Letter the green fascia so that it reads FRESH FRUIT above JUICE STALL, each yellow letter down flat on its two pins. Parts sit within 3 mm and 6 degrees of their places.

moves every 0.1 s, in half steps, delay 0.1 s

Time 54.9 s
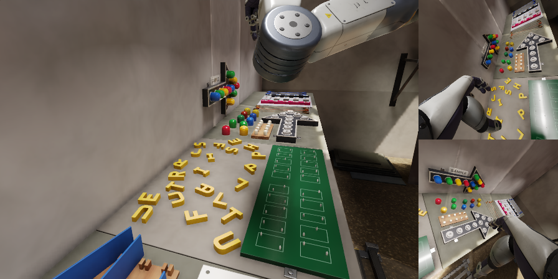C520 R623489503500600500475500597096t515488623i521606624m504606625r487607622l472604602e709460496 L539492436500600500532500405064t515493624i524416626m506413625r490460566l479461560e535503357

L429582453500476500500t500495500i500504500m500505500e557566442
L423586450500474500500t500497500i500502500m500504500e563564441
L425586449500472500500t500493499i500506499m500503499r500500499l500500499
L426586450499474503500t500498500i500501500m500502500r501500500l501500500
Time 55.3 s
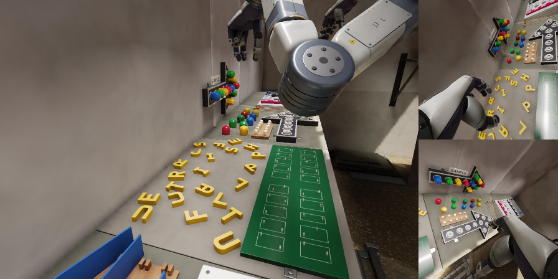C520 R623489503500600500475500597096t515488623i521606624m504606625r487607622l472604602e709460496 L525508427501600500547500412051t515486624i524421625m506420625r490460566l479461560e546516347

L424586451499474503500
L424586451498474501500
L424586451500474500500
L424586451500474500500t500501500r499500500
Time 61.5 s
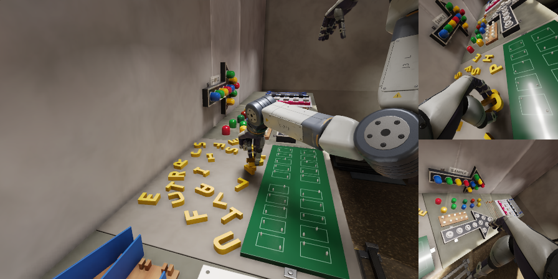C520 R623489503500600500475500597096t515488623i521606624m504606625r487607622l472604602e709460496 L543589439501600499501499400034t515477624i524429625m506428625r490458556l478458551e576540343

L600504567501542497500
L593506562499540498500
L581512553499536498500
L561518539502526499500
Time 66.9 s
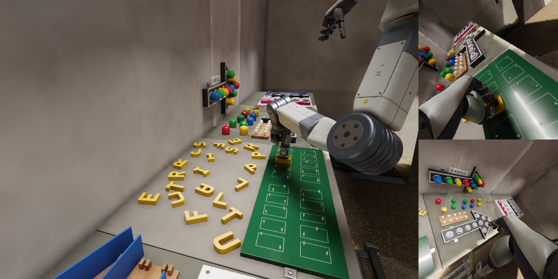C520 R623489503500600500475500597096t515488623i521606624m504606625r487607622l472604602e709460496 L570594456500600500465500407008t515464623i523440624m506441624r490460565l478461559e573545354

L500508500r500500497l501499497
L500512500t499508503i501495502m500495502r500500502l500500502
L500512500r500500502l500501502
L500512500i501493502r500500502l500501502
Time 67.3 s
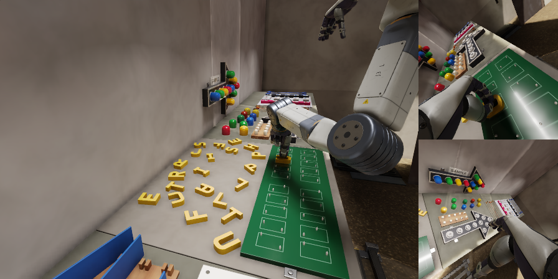C520 R623489503500600500475500597096t515488623i521606624m504606625r487607622l472604602e709460496 L570595456500600500465501406000t516459622i523445623m506443623r490460564l479461558e574545354

L500504500t499511503i501491503r500500502l500500501
L500494500t499512503i502490503m501494502
L500482500t499514503i502489503m501493502r500500501e500500500
L499474498t500511502i502492502m500497501
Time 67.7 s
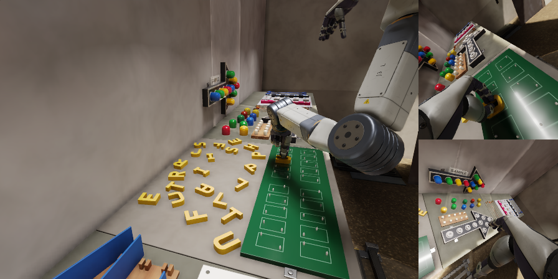C520 R623489503500600500475500597096t515488623i521606624m504606625r487607622l472604602e709460496 L570594456500600500465500407014t515467624i524438626m506438625r490460566l478461559e573545354

L499476498t500501500i500500499m500501500
Lt500497500i499503499
Lt500495499i499504499
L501500502
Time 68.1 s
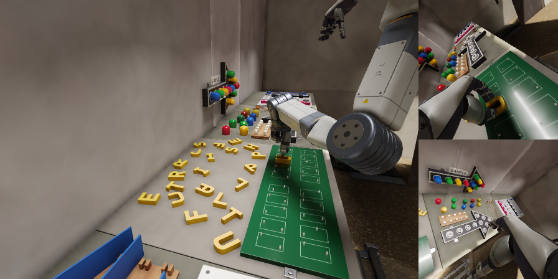C520 R623489503500600500475500597096t515488623i521606624m504606625r487607622l472604602e709460496 L569591455500600500465500407017t515470625i524437625m507438625r490460566l478461559e573544354

hold
L497498506500502500500t500512500i500489500m500488500
L492496514500504500500t500518500i500483500m500482500
L480496530500510500500
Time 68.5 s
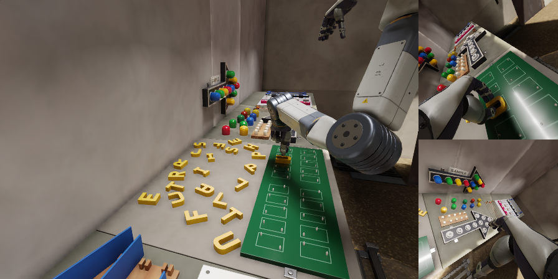C520 R623489503500600500475500597096t515488623i521606624m504606625r487607622l472604602e709460496 L569590457500600500463500407034t515477625i524429626m507428625r490460566l478461559e572544355

L469496550500518500500
L452498573500524500500
L441500594500530500500e446494616
L433502605500534500500e452490633
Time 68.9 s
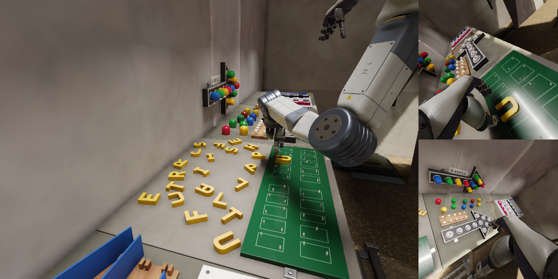C520 R623489503500600500475500597096t515488623i521606624m504606625r487607622l472604602e709460496 L563590467500600500453500412050t515486624i524421625m507420625r490460566l478461559e563544371

L431502609500536500500e459482646
L436504601500534500500e468474642
L443508590501530502500e480470631
L458512568501524502500e493474605
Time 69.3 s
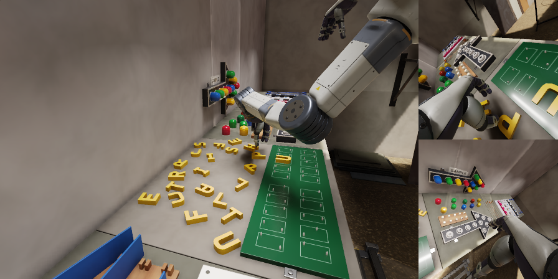C520 R623489503500600500475500597096t515488623i521606624m504606625r487607622l472604602e709460496 L550591487501600500434500425051t515486624i524421625m507420625r490460566l478461559e557539397

L470516545501516502500
L485516522
L493510508
hold
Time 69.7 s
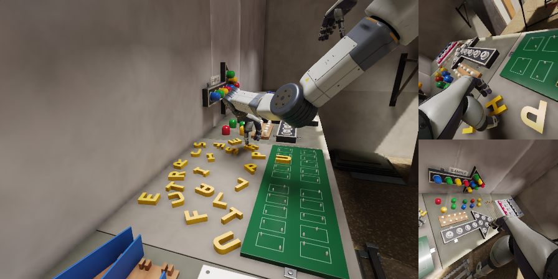C520 R623489503500600500475500597096t515488623i521606624m504606625r487607622l472604602e709460496 L545593495500600500427500432051t515486624i524421625m507420625r490460566l478461559e557537408

L500500500500500500500
hold
hold
L500514500
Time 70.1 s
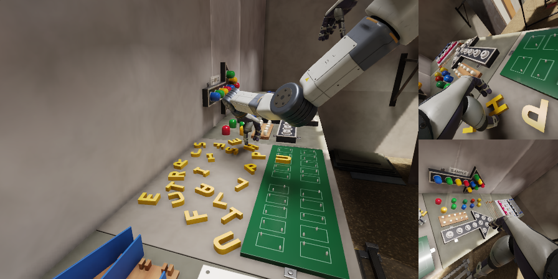C520 R623489503500600500475500597096t515488623i521606624m504606625r487607622l472604602e709460496 L545594495500600500427500432051t515486624i524421625m507420625r490460566l478461559e557536408

L497526499
L499534498
L500530500t500493500i500506500m500506500
L500524500t500487500i500512500m500512500
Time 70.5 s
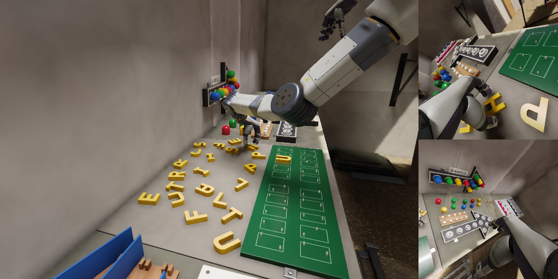C520 R623489503500600500475500597096t515488623i521606624m504606625r487607622l472604602e709460496 L545598495500600500427500432051t515486624i524421625m507420625r490460566l478461559e559537409

L498514501t500495500i500505500m500506500
L500506500t501493499i500503499m500503499r500500499l501500499
Lt501484496i499506498m499505497r500500497l501500498
Lt502475493i499511497m499510496l501500497
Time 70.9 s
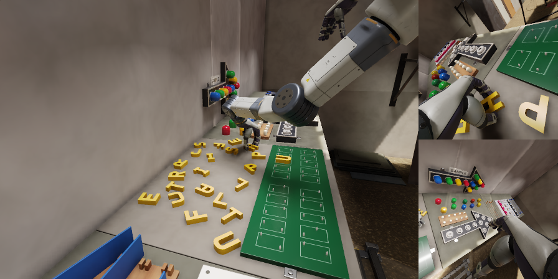C520 R623489503500600500475500597096t515488623i521606624m504606625r487607622l472604602e709460496 L545601495500600500427500432035t515478624i524428625m507427625r490460565l479461559e559537410

Lr500500497
Lt502476494i499513498m500512497r500500497l501500497
L500496500r500500497
L500486500r500500497l500499498
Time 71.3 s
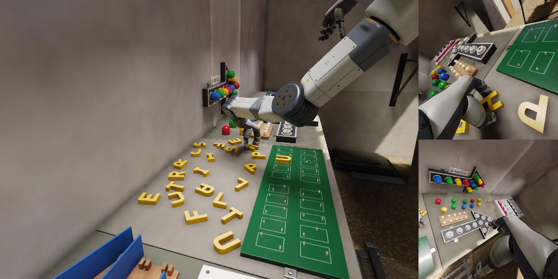C520 R623489503500600500475500597096t515488623i521606624m504606625r487607622l472604602e709460496 L545600495500600500427500432034t515477624i524428625m507428625r490460561l479461555e559537410

L500470496t502476493r500500497l500500498
L500450488
L502444462500494500500i498512497r500499497l500499498
L506450430500488500500
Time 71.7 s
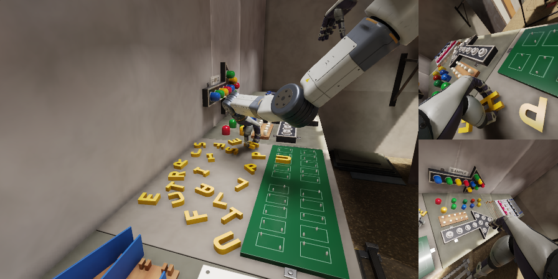C520 R623490503500600500475500597096t515488623i521606624m504606625r487607622l472604602e709460496 L545593492500600500428500431034t515477624i524428626m507428625r491460558l479460553e557537404

L508468401500484500500
L509484387500484500500
L510496384499484498500t503476493r499499499l500499499
L511500386499482498500
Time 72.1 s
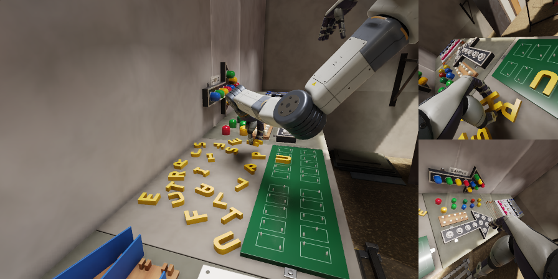C520 R623489503500600500475500597096t515488623i521606624m504606625r487607622l472604602e709460496 L547588472500600500435500424034t515477624i524428625m507428625r490459557l479459552e555539380

L510502388499482498500
L511502386500482500500r500498499
L510502384500484500500e537484382
L510502384497484499500e547482388
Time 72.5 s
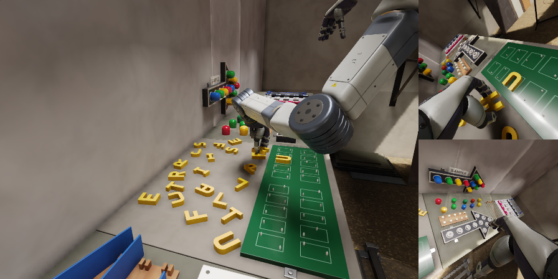C520 R623490503500600500475500597096t515488623i521606624m504606625r487607622l472604602e709460496 L548588453500600500444500417034t515477624i524428625m507428625r490458556l478458551e559536356

L511502386497482499500
L510502384497482499500
L511504386500482500500
L509506387500484500500
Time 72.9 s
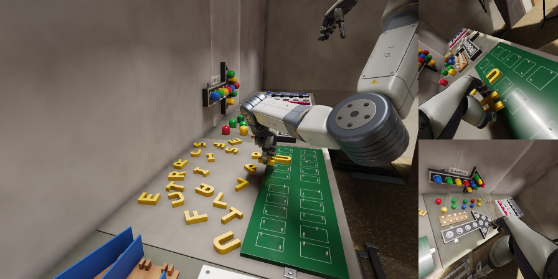C520 R623489503500600500475500597096t515488623i521606624m504606625r487607622l472604602e709460496 L550589428500600500455500411034t515477624i524428625m507428625r490457556l478458551e570531336

L508510394500484500500
L506514406497486499500
L506518430497490499500
L504522454497494499500
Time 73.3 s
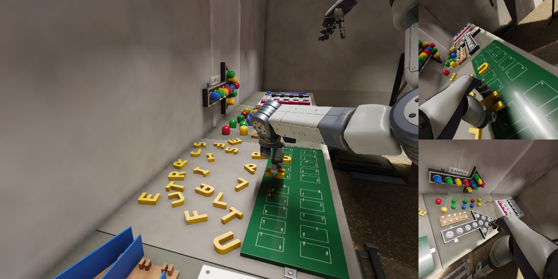C520 R623489503500600500475500597096t515488623i521606624m504606625r487607622l472604602e709460496 L551591410500600499464499407034t515477624i524428625m507428625r490457556l478458551e583526323

L503518477500496500500
hold
hold
L500500500
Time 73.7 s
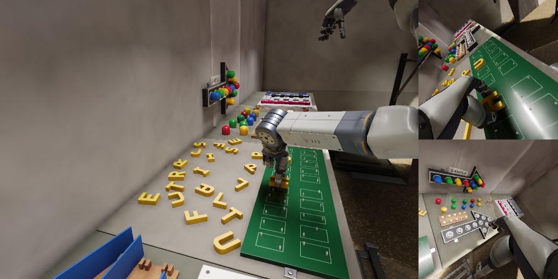C520 R623489503500600500475500597096t515488623i521606624m504606625r487607622l472604602e709460496 L551593407500600499466499406034t515477624i524428625m507428625r490457556l478458551e585526322

hold
L500502500
L500506500
L500510500499500498500
L500512500
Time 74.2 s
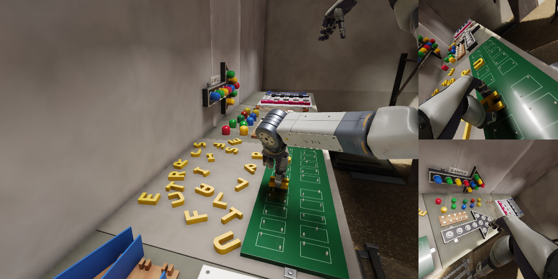C520 R623489503500600500475500597096t515488623i521606624m504606625r487607622l472604602e709460496 L551595407501600499465499406034t515477624i524428625m507428625r490457556l478458551e585526322

L500512500
L500510500
L502510499
L500510500
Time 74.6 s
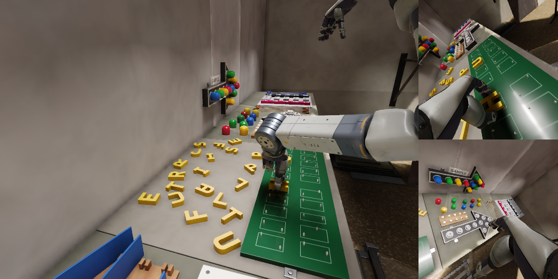C520 R623489503500600500475500597096t515488623i521606624m504606625r487607622l472604602e709460496 L552596407501600499465499406034t515477624i524428625m507428625r490457556l478458551e585527322

L500514500
L500514500
L500516500
hold
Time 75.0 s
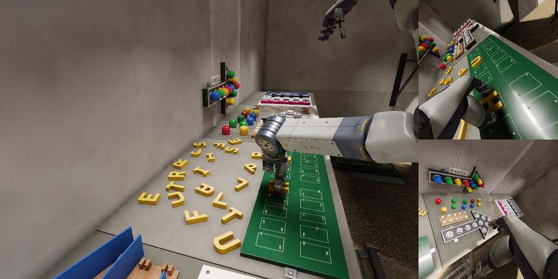C520 R623489503500600500475500597096t515488623i521606624m504606625r487607622l472604602e709460496 L552598407501600499465500406034t515477624i523429625m507429625r490457556l478458551e585528323

hold
Lt501475492m499510497
hold
hold
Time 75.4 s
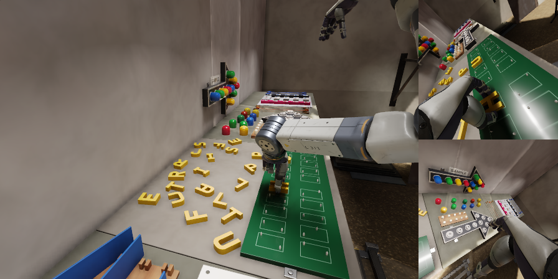C520 R623489503500600500475500597096t515488623i521606624m504606625r487607622l472604602e709460496 L552598407501600499465500406034t515478624i523429625m506429624r490457556l478458551e585528323

L499510498t501487498i500506499m500505499
L499506498t501500500i501500500m501500500
L499504498t500502500i500498500m500498500
L499504498t500504500i500496500m500496500
L499502498t500505500i499495500m500494500r500501502l500501501
L499498498t500505500i500494500r500503503l501503503
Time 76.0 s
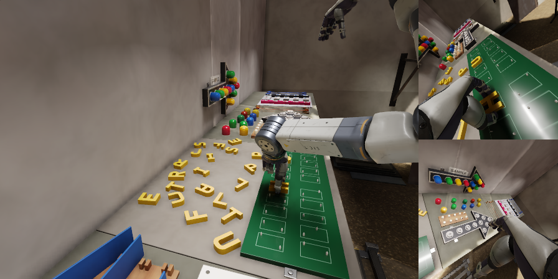C520 R623489503500600500475500597096t515488623i521606624m504606625r487607622l472604602e709460496 L552598407501600499465499406041t515482624i524426625m506425624r490457556l478459551e585528323

L500488500t500502500i500494500m500498500r500502506l501502505
L498478501t500506500i500492500m500495500r500501504l500501503
L486464499500496500500t500509501i500491501m500491501r500500503l500500502e499492494
L468456496500490500500m500491501r500500502l500500502
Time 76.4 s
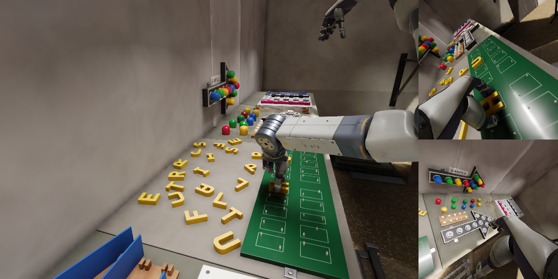C520 R623489503500600500475500597096t515488623i521606624m504606625r487607622l472604602e709460496 L551594407501600499466499406056t515488624i524416625m507418625r490459561l478461555e585526322

L435460491500482500500i500496500r500500502
L405474487500474500500t500502500r500500502
L389490487500470500500r500500502l501500502
L385500488501468502500r500500502
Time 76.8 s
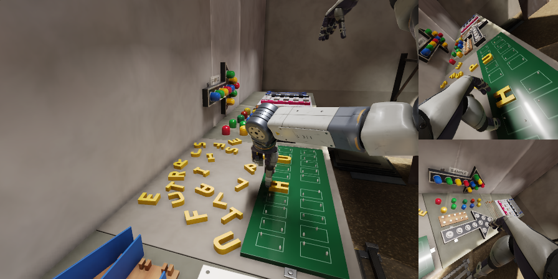C520 R623489503500600500475500597096t515488623i521606624m504606625r487607622l472604602e709460496 L538589405501600499478499402066t515493625i524413625m507413625r490459563l478461557e580526324

L386502487501470502500r500500502
L385502485501470502500l500500501
L385502485500468500500l500500501
L384502486498468501500
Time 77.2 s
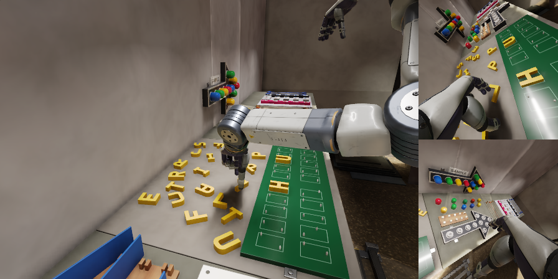C520 R623489503500600500475500597096t515488623i521606624m504606625r487607622l472604602e709460496 L513589403501600500501500400066t515494625i524412625m506413625r490459566l479461559e573527330

L386504487499468503500
L386504487499470503500
L385506485499468503500
L388506486499470503500
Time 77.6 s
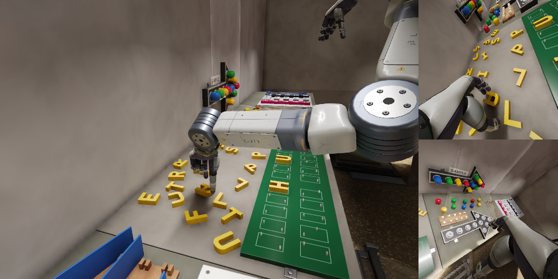C520 R623489503500600500475500597096t515488623i521606624m504606625r487607622l472604602e709460496 L494590401501600500519500402066t515494625i524412625m506413625r490459566l479461559e563527338

L398510487499472503500
L418514489498478501500
L443516493498484501500
L465516495498490501500
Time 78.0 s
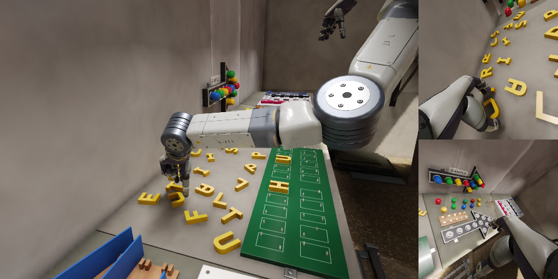C520 R623489503500600500475500597096t515488623i521606624m504606625r487607622l472604602e709460496 L475592398501600500536500407066t515494625i524412625m506413625r490459566l479461559e554526347

L485512497
L495504499501498502500
hold
hold
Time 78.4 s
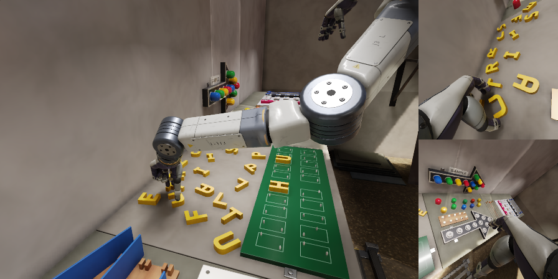C520 R623489503500600500475500597096t515488623i521606624m504606625r487607622l472604602e709460496 L472594398500600500539500408066t515494625i524412625m506413625r490459566l479461559e553527349

hold
L500514500
L500526500
L501534502
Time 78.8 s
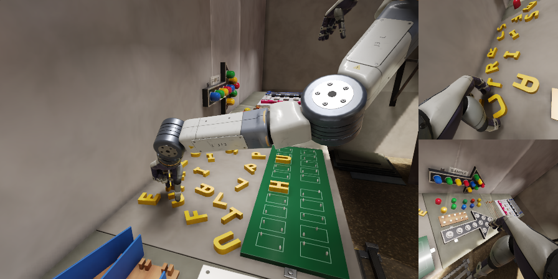C520 R623489503500600500475500597096t515488623i521606624m504606625r487607622l472604602e709460496 L472597398500600500539500408066t515494625i524412625m506413625r490459566l479461559e553527350

L501532502t500495500i500506500m500506500
L500524500t500489500i500512500m500512500
L500514500i500512500
L500506500t500492500i500505500m500505500
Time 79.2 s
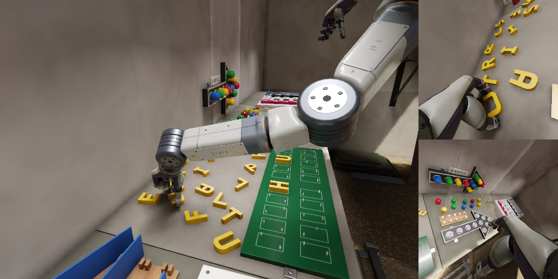C520 R623489503500600500475500597096t515488623i521606624m504606625r487607622l472604602e709460496 L472600398500600500539500408052t515488625i524421626m507421626r490459566l479461559e553529353

Lt501496499i500501499m500502499
Lt501485498i499505499m500506498r500500498l500500498
Lt502476496i499511499m499511497r500500497l501500497
Lt502474496i499512499m499512497
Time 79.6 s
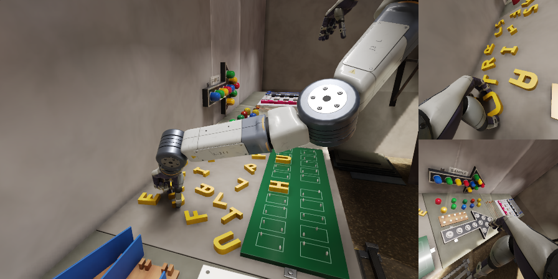C520 R623489503500600500475500597096t515488623i521606624m504606625r487607622l472604602e709460496 L472601398500600500539500408050t515487624i524421625m507421625r490459564l479461558e553529353

L500496500t502473495i499514498m499514497r500500497l501499497
L500486500i499514498m500514497r500500497
L504466500500504500500l500500498
L515446498500510500500r500500497l500500498
